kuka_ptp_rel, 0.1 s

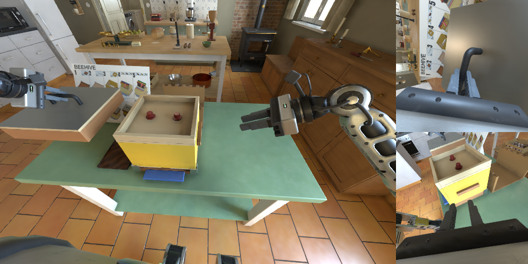R joints 39 43 -30 113 -86 71 -34, 436 -82 246, 15 82 -55, 98 -17 1, 28. L joints 70 96 -72 89 -86 40 -92, 478 587 249, 73 6 -68, -67 -6 -74, 14. Torso joints 439. Base. Head 9 46. Camera 120 13 513, 69 11 -72, 16 -99 0

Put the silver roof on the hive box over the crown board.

L: PTP_REL {A1 0.95, A2 -0.85, A3 2.48, A4 2.72, A5 -3.68, A6 3.69, A7 4.87}
L: GRIP(0.0)
